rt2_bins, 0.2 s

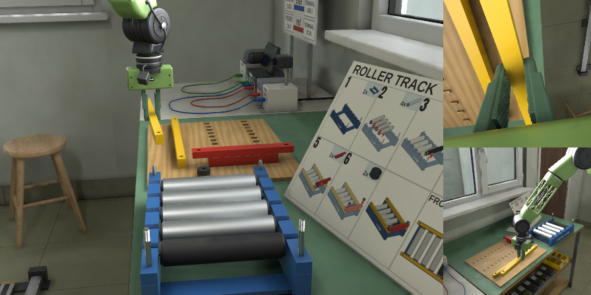R 902 265 76, 0 0 -100, -89 45 0, 18. Base. Camera 248 -837 434, 59 74 -32, 78 -63 -2

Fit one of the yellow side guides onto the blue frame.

0 116 110 157 128 128 126 255 128 128 128
